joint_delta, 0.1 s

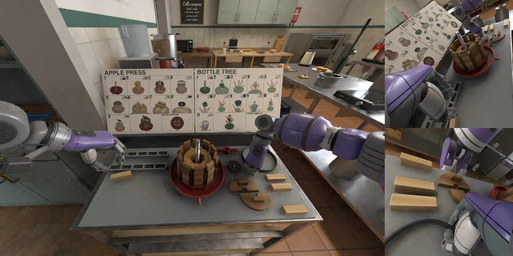R joints 85 60 -87 75 108 -86 -123, 415 -357 9, 10 -11 -99, -69 71 -15, 0, tips 17 35 106, 19 54 108, 6 43 74, -10 40 66. L joints 119 70 -101 123 95 -50 -3, 416 167 198, 0 0 -100, -57 82 0, 22, tips 15 -28 125, 24 -65 125, 7 -66 125, -10 -40 66. Torso joints 492. Base. Head -12 38. Camera 137 -18 517, 77 -16 -61, -21 -98 0

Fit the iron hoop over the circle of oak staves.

R499500500499499501499500t502514492i503489492m500500498r500500497 L500500500500500500500501t500500499i500500500m500500500r500500500 B500500500 E500500
